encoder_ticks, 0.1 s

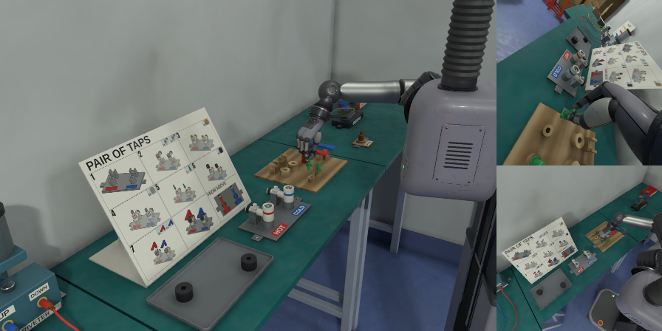R joints 126 110 51 119 -76 -65 -49, 353 -305 102, 0 0 -100, 56 83 0, 0, tips 13 29 105, 13 47 106, 5 37 56, -8 35 50. Torso joints 767. Base. Camera 228 861 639, 23 -87 -43, -97 -25 -3
3478,3304,2623,3405,1183,1312,1490,0,13,29,105,13,47,106,5,37,56,-8,35,50,767,0,0,2048

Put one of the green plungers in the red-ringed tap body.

3485,3213,2605,3474,1162,1389,1627,0,13,36,103,14,41,104,5,37,56,-8,34,50,767,0,0,2048
